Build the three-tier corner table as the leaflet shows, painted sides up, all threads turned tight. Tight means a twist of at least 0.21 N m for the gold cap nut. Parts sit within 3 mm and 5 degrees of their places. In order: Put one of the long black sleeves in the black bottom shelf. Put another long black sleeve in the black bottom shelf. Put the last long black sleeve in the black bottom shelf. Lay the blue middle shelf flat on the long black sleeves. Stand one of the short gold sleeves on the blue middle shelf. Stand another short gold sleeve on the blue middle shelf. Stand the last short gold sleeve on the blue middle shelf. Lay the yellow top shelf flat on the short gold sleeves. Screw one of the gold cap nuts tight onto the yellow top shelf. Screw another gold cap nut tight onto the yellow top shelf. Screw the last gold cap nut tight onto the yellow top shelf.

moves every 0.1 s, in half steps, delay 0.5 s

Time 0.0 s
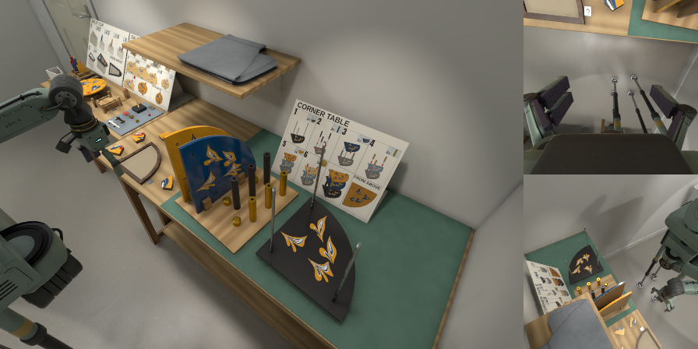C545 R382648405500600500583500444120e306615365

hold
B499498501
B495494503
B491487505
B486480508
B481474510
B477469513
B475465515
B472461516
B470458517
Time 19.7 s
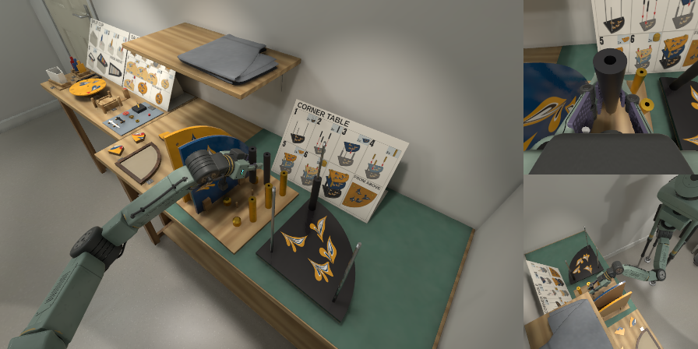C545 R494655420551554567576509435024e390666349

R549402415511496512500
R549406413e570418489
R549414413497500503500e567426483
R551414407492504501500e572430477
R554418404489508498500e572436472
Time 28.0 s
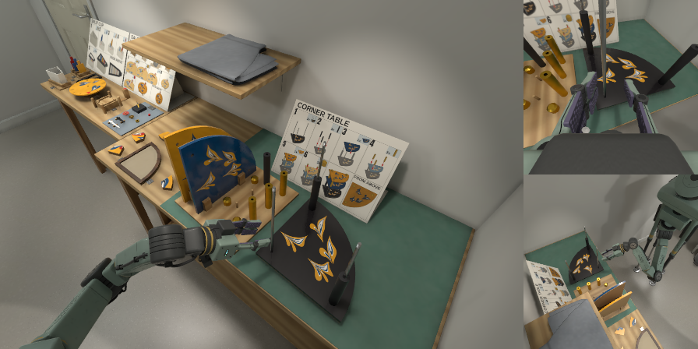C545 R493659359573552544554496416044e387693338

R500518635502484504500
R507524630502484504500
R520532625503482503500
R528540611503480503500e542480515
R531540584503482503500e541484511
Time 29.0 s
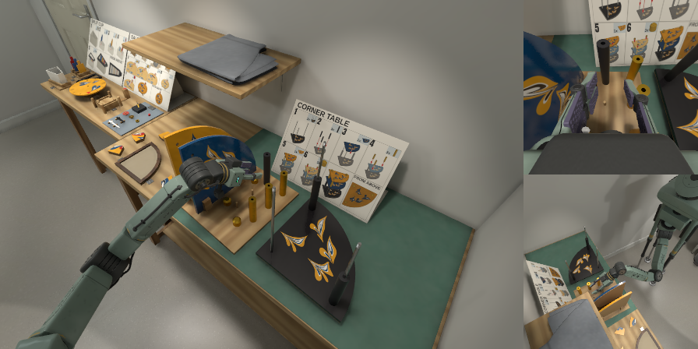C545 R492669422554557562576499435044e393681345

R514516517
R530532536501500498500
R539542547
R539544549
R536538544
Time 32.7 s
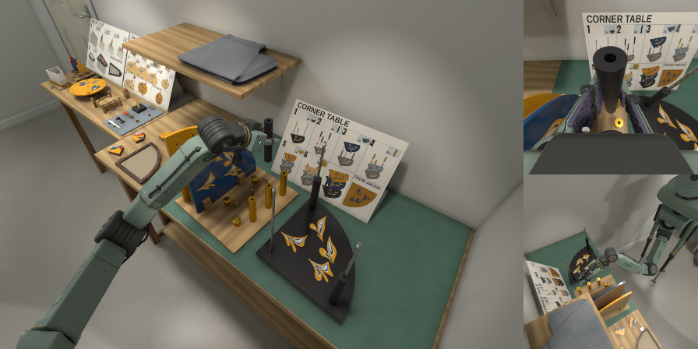C545 R506629417554556563576501435024e409652352

R510414396503524503500
R510428393502528501500
R508450389498534499500
R504472388496536499500e508494499
R503500410493532499500e503514503
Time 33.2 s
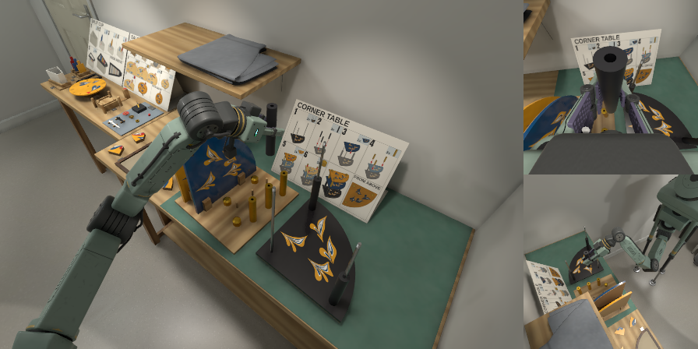C545 R507603393561555558567504426024e411638351

R503522442493524499500e496528505
R504538474e493538505
R501542493497506500500e497538503
R501528498e499528502
R500512500e500510500
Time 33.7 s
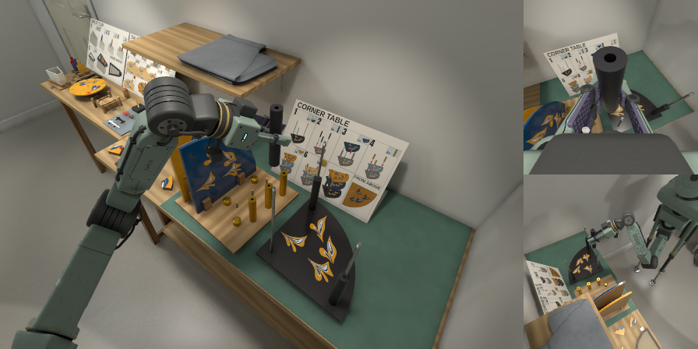C545 R508592366574555539544503410024e413634351

Re500498500
hold
hold
hold
hold
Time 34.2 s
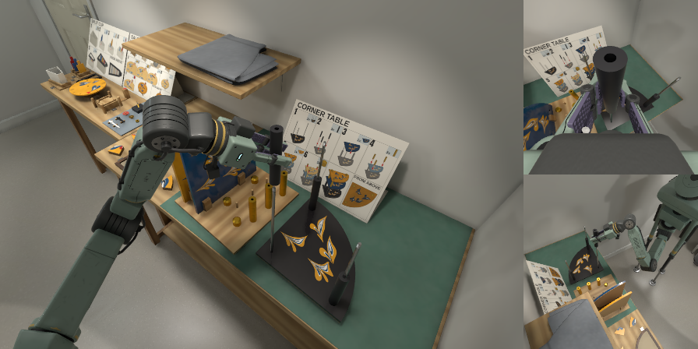C545 R508599363576556533539501408024e413641351

R500502500
R500506500
R500510500
R500510500
R500510500
R499512502
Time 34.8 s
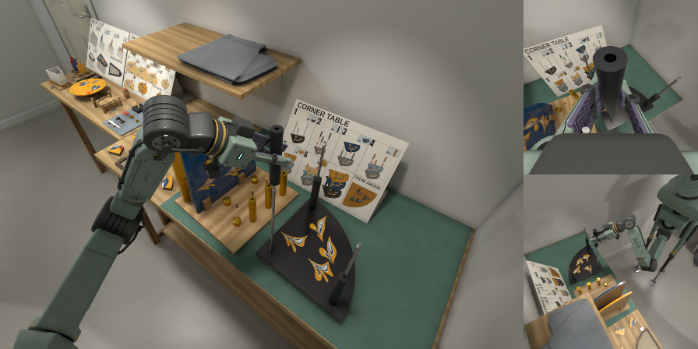C545 R508599363576556533539501408024e412641351

R499512502
R500512500
R500510500
R500510500
R500510500
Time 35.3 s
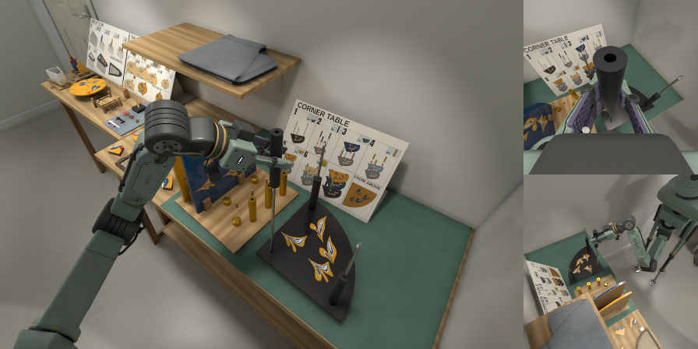C545 R508602363576556533539501408024e412643351

R500512500
R500510500
hold
R500500500
hold
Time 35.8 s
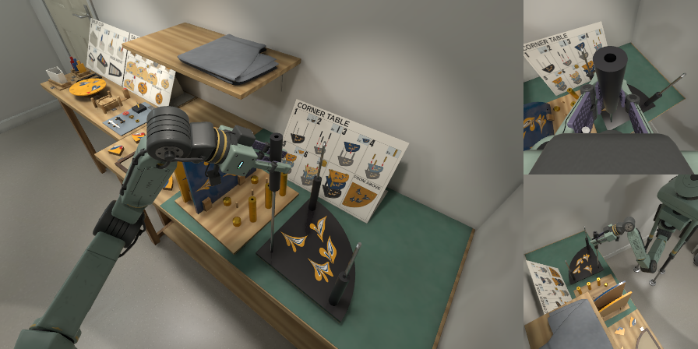C545 R508605363576556533539501408024e411646352

hold
R500528500
R500558500
R502590501e474574496
R500610500e468586491
R500618500
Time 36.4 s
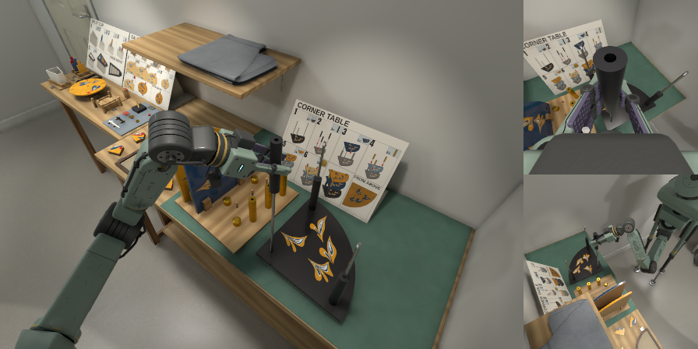C545 R508606363576556533539501408024e411647352

R502622501
R502620501
R500622500
R500620500e470592458
R500622500e469588453
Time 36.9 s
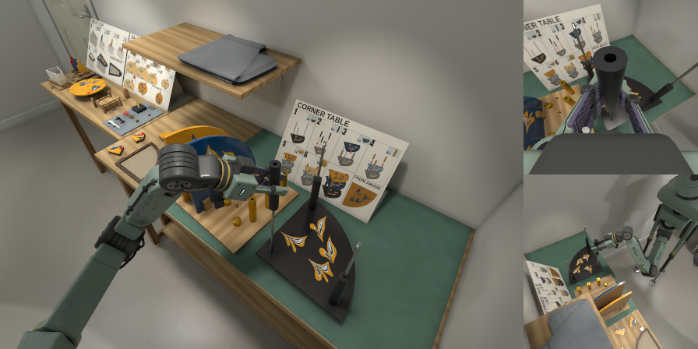C545 R508629363576555533539501408024e405666350

R500614500e472582450
R500606500e478574449
R500580500
R500550500
R500524500
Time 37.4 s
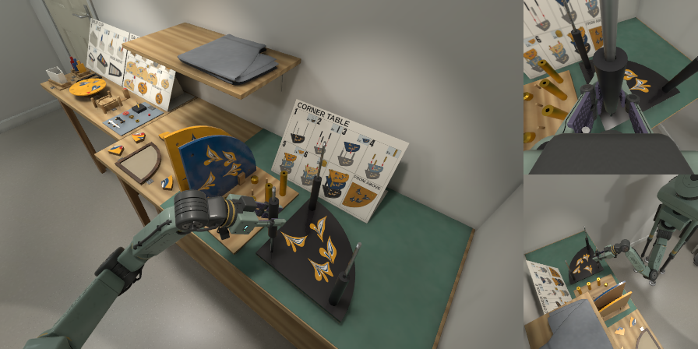C545 R508660363577555533539501408024e398691340

hold
hold
R500500500500500500520
hold
hold
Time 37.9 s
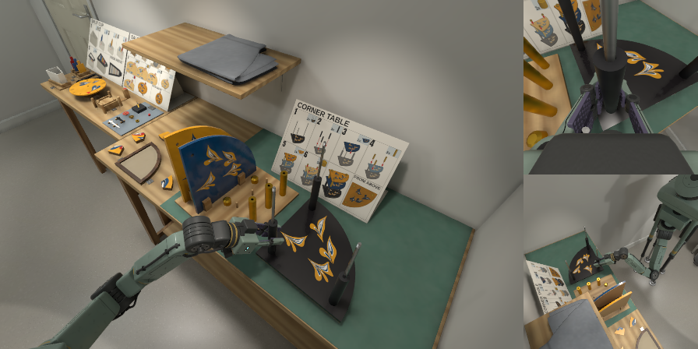C545 R508678363577555533539501408024e394704330

hold
hold
hold
hold
hold
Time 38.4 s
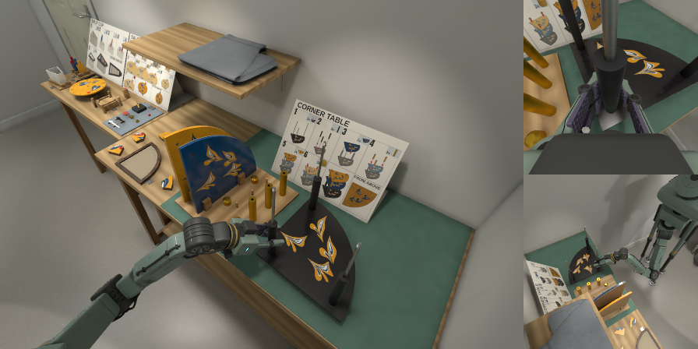C545 R508678363577555533539501408036e394704330

R481486492
R457470482
R433458480501500498500
R418458485504498498500
R397468501508498494500e435522468
R381482522512496489500e426542439
R374494540514490483500e431560412
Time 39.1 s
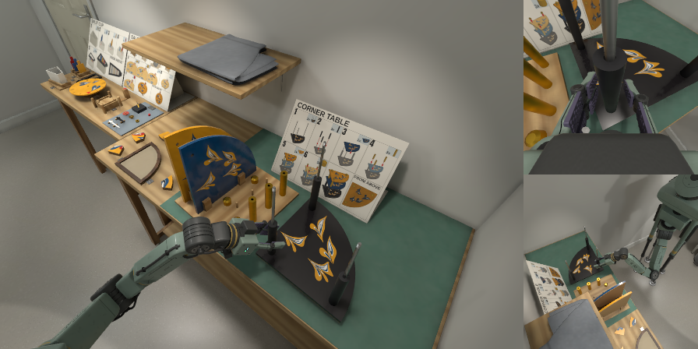C545 R506677362577555533539501408044e392704330

R372500548516486482500
R376504552514480480500
R377504558514474478500
R380506563514470475500
R382508573513466472500
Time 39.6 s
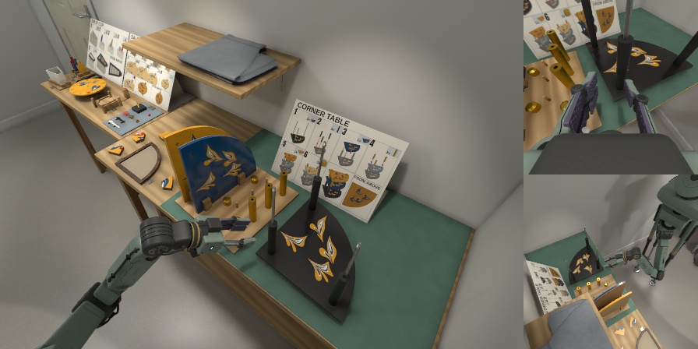C545 R481669362579548539541505409044e377712319

R403508583515466470500
R426508589516472469500
R458508583516482475500
R482506567516490482500
R497502537509496489500
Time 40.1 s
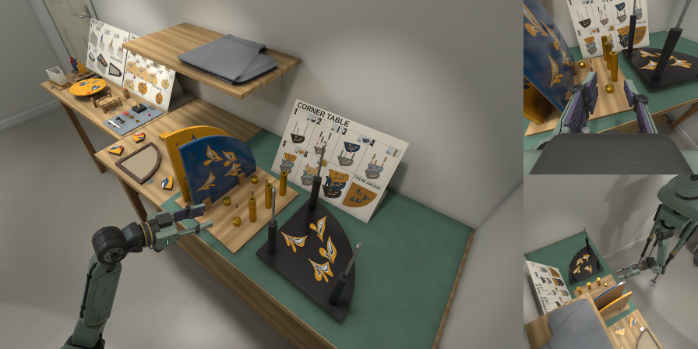C545 R449669377576525560560506421044e378728291

R500502513
R500500503
hold
R503500505e492498503
R519500521e484492518
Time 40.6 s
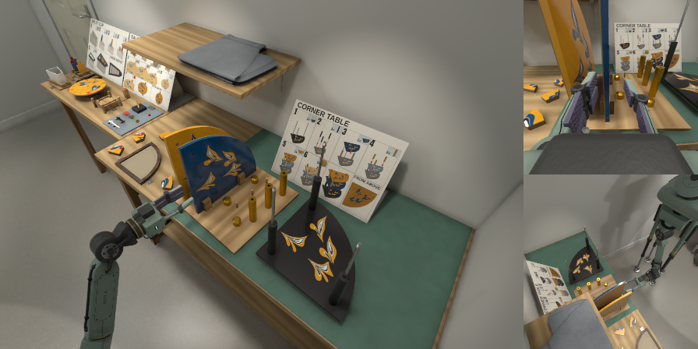C545 R437671396568501573573500432044e383731285

R536498541e477484539
R551498554502500501500e479478553
R556498561e483474559
R559498564e491472563
R554500560e496472560
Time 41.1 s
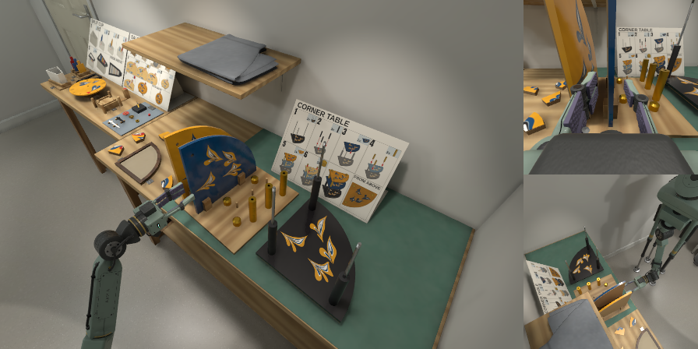C545 R437671398568500574574500432044e382730287

R546500550e501476551
R536500538e504480535
R520500520e504490520
R508500507e503498505
Re502502501
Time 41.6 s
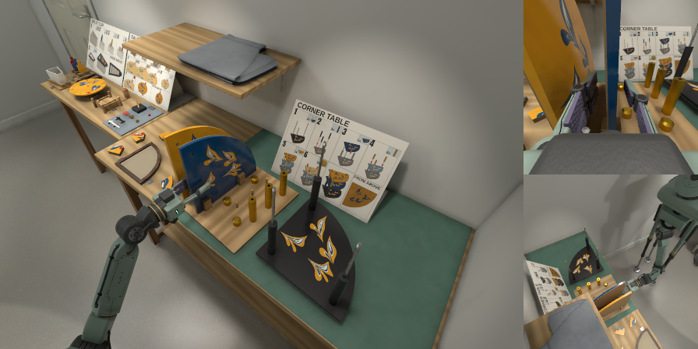C545 R451670412568500573573501432044e378723303

R502500501501500498460
R502500501501500498460
R502500501500500500460
R502502501500500500463
hold
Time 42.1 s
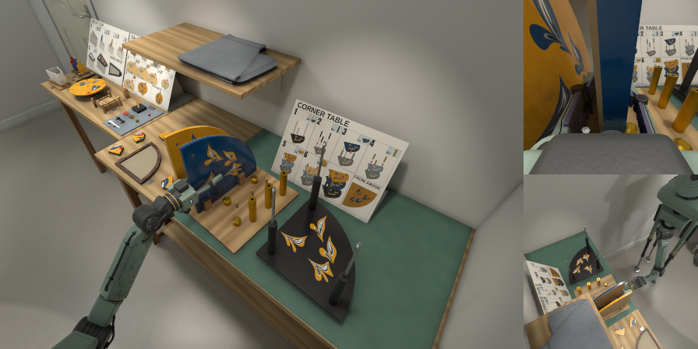C545 R457670419568500574574501432044e379720308

hold
hold
hold
hold
hold
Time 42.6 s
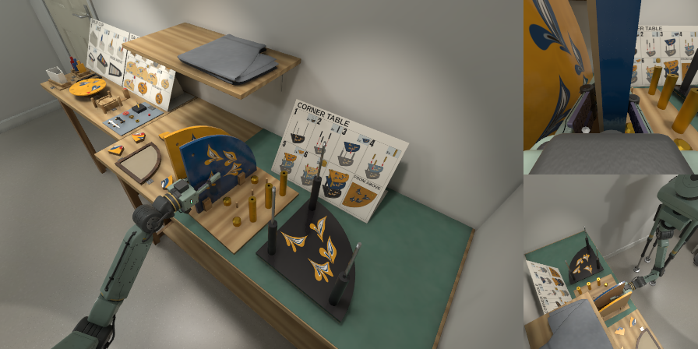C545 R457670419568499574574500432016e379720308

R500476503
R500450503
R498424499
R497412495501500498500
R492404485496506502500e470446553
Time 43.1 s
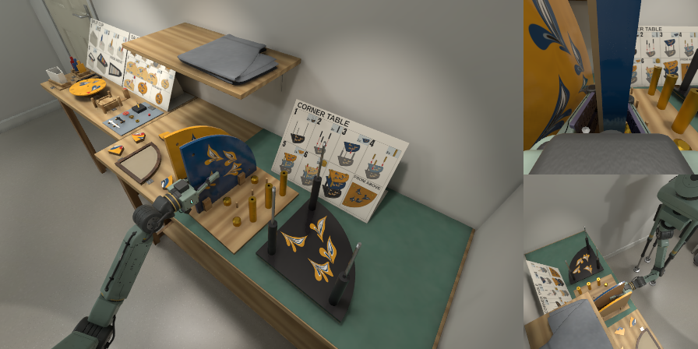C545 R457670419568500573573500432012e379720308

R487396473489516507500
R474388454477530512500
R465392439466538515500
R462390428459542517500
R466392423456542515500
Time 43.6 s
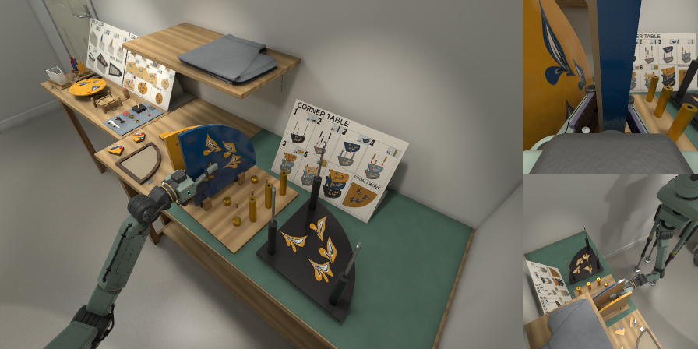C545 R457656419568503573573499432012e375711319

R472392426451540511500e480360548
R476388427448536508500e496362541
R484382426444530504500e513368534
R497378429442524500500e528374529
R519386438439520498500
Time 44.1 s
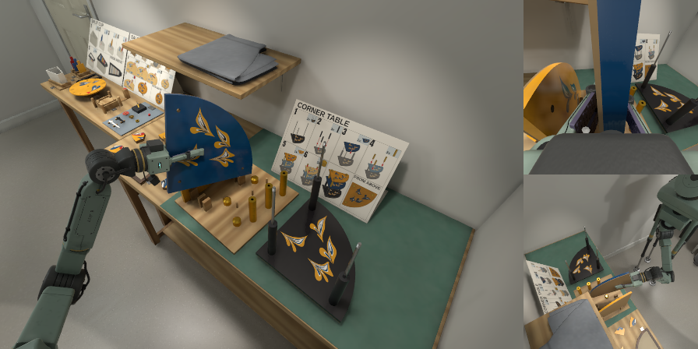C545 R449629405584532544550485415012e361678337

R542396444436518495500
R574416450437516494500
R600438460440516490500e579468518
R620466468448516490500
R626488479455514491500
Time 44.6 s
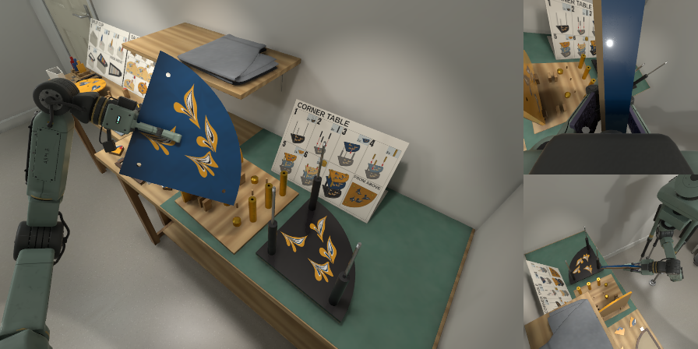C545 R445601386587549498529446421012e366643346

R633504483461514490500
R634516488464514490500
R627526493469514490500e588528502
R626534495472514489500e589524497
R625542496474512491500e589526492
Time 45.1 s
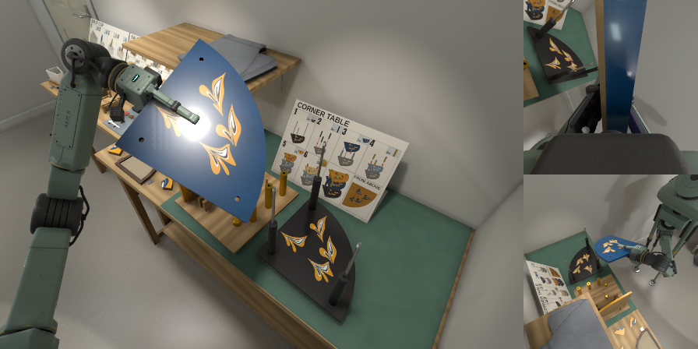C545 R468585375586535462516412456012e388634351

R623550495475512492500e594526486
R613560497478510492500
R605570498481510492500
R587582500484508494500
R564588499488506495500
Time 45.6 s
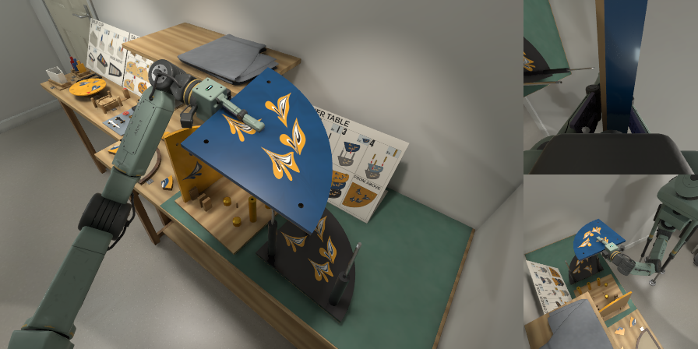C545 R502591372580515443505402482012e413640351

R531574500
R507552501
R497524500
R497506500
hold
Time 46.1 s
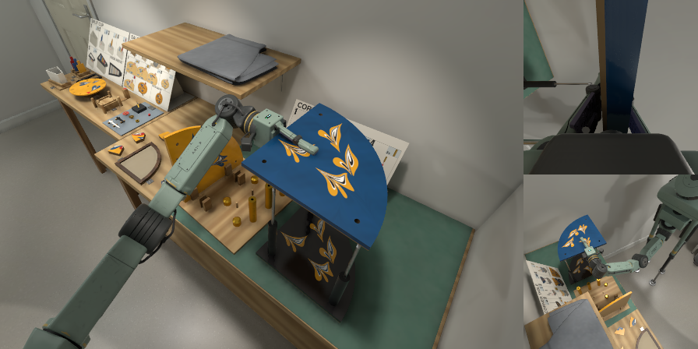C545 R530610370575500434500400499012e433646346

hold
R500496500497500497500
hold
R498502499497500497500
R494504498497498497500e484516507
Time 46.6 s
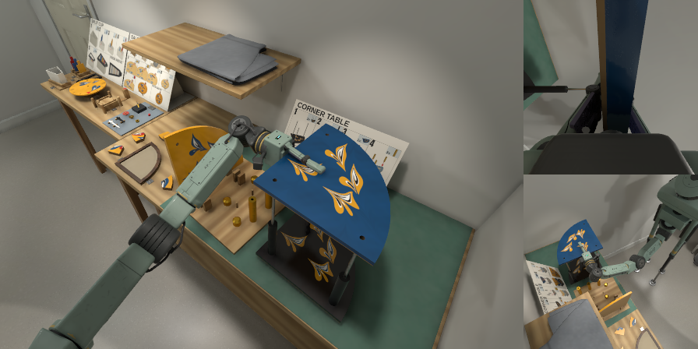C545 R532619371575499433499400500012e433651345

R496508499e486516507
R497508500
R501508498
R500508497
R498508499
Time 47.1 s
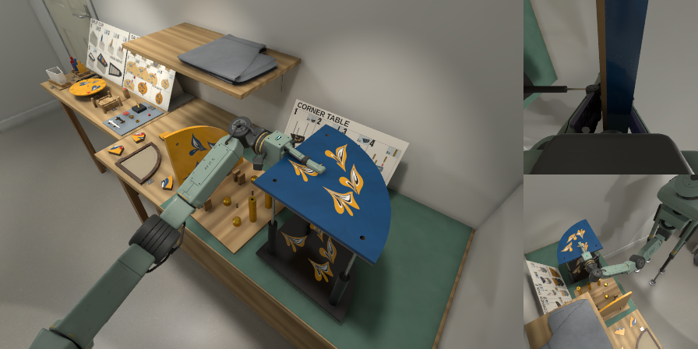C545 R532620370575498434498400502012e432653346

R499510502
R500508500
R498508499
R498508499
R500508500
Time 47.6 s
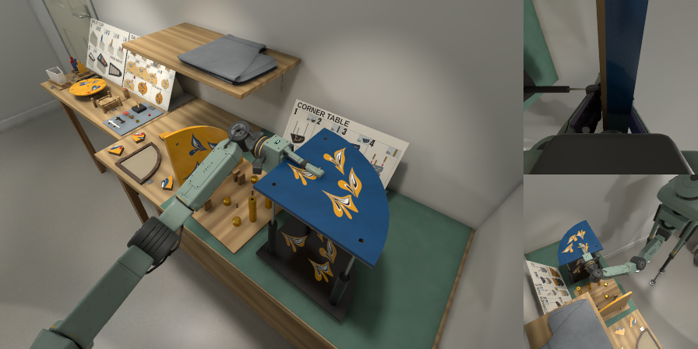C545 R532623370575498434498400502012e431656346

R500504500
hold
hold
hold
hold
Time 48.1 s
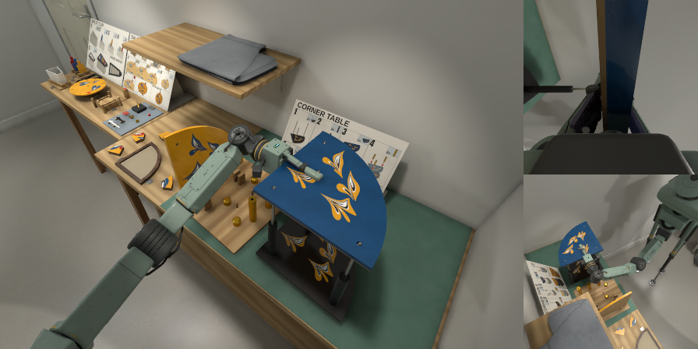C545 R532626370575498434498400502012e430658346

hold
hold
R498496499
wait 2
R500518500
R500542500
R500564500
R498568499
R498570499
R498570499
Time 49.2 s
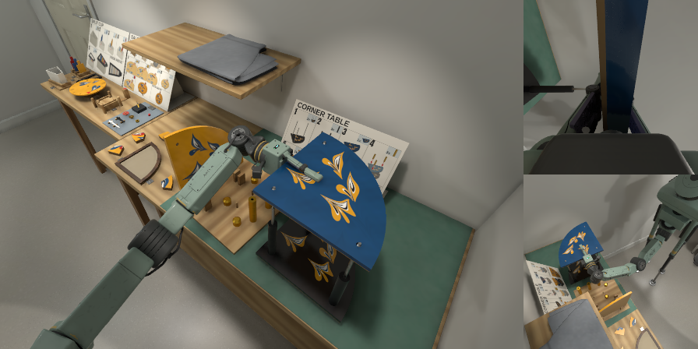C545 R531627370575498434498400502012e430659346

R501574498e492530493
R501570498e497528492
R499554502
R498538499
R498518499
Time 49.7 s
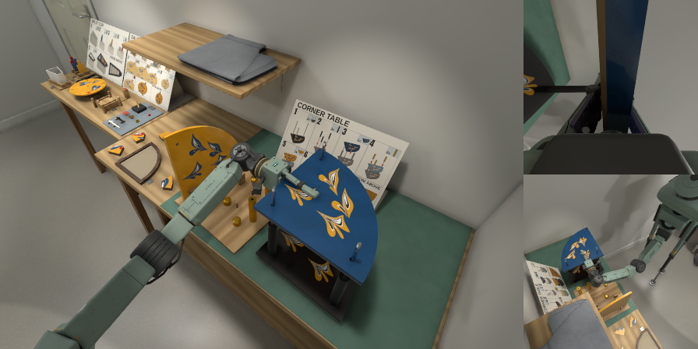C545 R531646370575498434498400502012e429669344

hold
hold
hold
R500500500500500500528
hold
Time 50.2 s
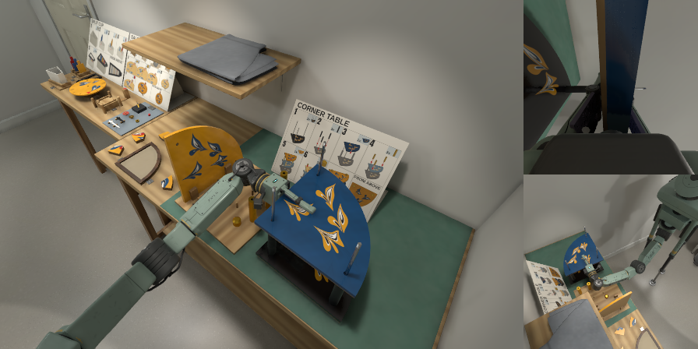C545 R531659370575498434498400502012e428675342

hold
hold
hold
hold
hold
hold
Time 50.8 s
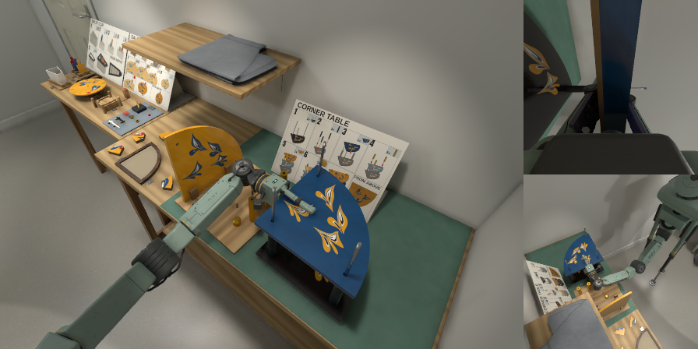C545 R531659370575498434498400501023e428674342

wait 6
R481502516
R460502534
R439500553502498501500
R429500558509496502500
R426496553525486508500
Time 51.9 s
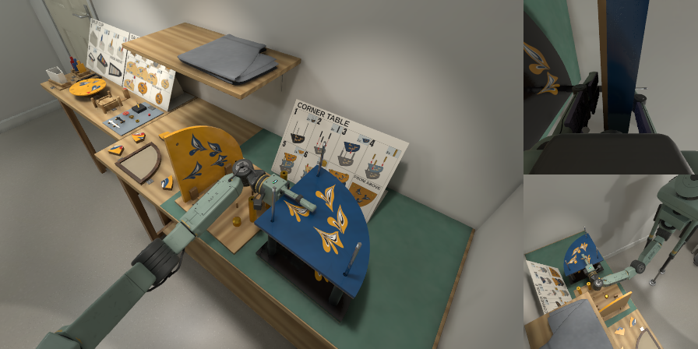C545 R531659370575498434498400502040e428675342

R428492541542476515500e399516516
R433488526554466520500e377528511
R437486512563464522503e380524502
R436486498567462523500e379520494
R432488487569464524500
